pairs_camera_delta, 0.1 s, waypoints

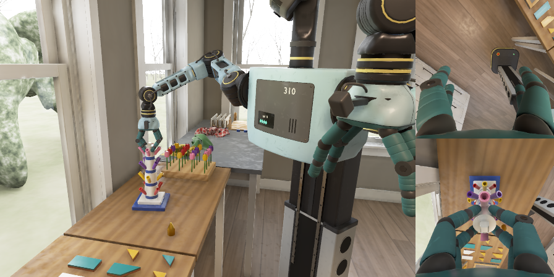R -242 39 1179, -1 97 25, 100 2 -2, 10, tips 20 -13 128, 19 14 129, -19 14 130, -19 -15 129. L 214 59 386, -1 97 26, -53 -23 81, 112, tips 19 66 131, 19 -66 131, -19 -66 131, -19 66 131. Base. Camera 604, 1 -97 -26

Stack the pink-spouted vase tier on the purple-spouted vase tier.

R: position x=+0 y=+0 z=+0 grip=-10 thumb thumb_x=-1 thumb_y=+9 thumb_z=-3 index index_x=+1 index_y=-16 index_z=-8 middle middle_x=+1 middle_y=-16 middle_z=-8 ring ring_x=+1 ring_y=+17 ring_z=-9 | L: position x=-1 y=+0 z=+0 | base forward=+0 left=+0 turn_left=+0.0
